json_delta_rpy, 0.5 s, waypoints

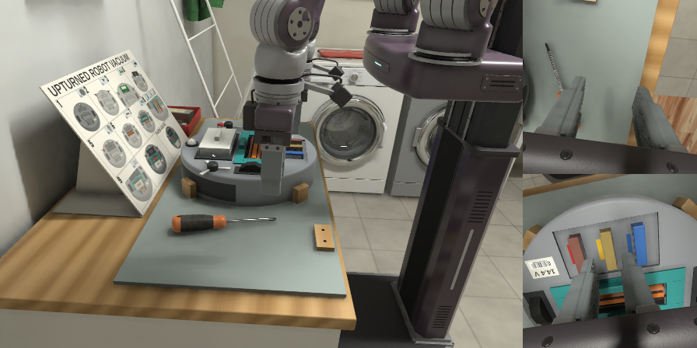R 335 104 138, 0 0 -100, 1 100 0, 27. L 381 432 172, 1 0 -100, 10 99 0, 52. Base. Camera 389 937 436, 2 -89 -46, -100 -4 3

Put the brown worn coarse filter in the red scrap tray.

{"right": {"position": {"x": 0.5, "y": -0.5, "z": -49.6}, "rotation": {"roll": 0.0, "pitch": 0.0, "yaw": 0.1}}, "left": {"position": {"x": -0.1, "y": 0.0, "z": 0.1}, "rotation": {"roll": 0.1, "pitch": -0.1, "yaw": 0.0}}, "base": {"forward": 0.0, "left": -0.1, "turn_left": 0.0}}
